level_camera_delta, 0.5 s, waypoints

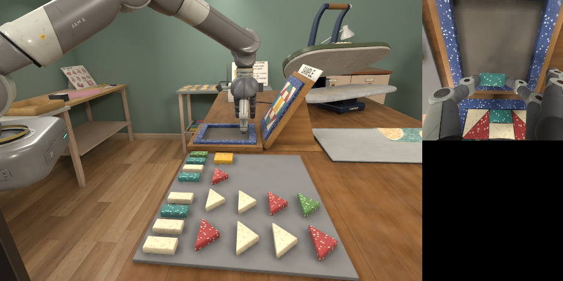R 114 279 877, 0 100 -1, 16 1 99, 52, tips 0 -39 176, 30 114 166, 0 36 178, -30 111 167. Base. Camera 340, -1 36 93, 100 4 0

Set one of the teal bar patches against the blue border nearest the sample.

R504502506500496500486t500503499i500500500m500495499r500500500 B501500500
